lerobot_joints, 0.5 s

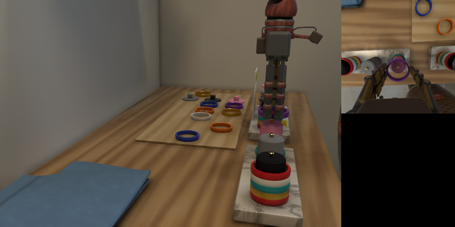R joints -25 3 40 111 0 26 30, 411 176 152, 0 0 -100, -10 -100 0, 71. Torso joints 314. Base. Camera 506 1030 372, 17 -95 -27, -98 -18 -1
{"j1.pos": -24.6, "j2.pos": 2.6, "j3.pos": 40.5, "j4.pos": 110.6, "j5.pos": 0.3, "j6.pos": 26.0, "j7.pos": 29.8, "grip.pos": 54, "t1.pos": 313.7, "forward.pos": 0.0, "left.pos": 0.0, "turn_left.pos": 0.0}

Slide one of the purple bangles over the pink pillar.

{"j1.pos": -24.6, "j2.pos": 7.2, "j3.pos": 43.5, "j4.pos": 108.2, "j5.pos": 0.4, "j6.pos": 20.7, "j7.pos": 29.7, "grip.pos": 48, "t1.pos": 313.7, "forward.pos": 0.1, "left.pos": -0.1, "turn_left.pos": 0.0}
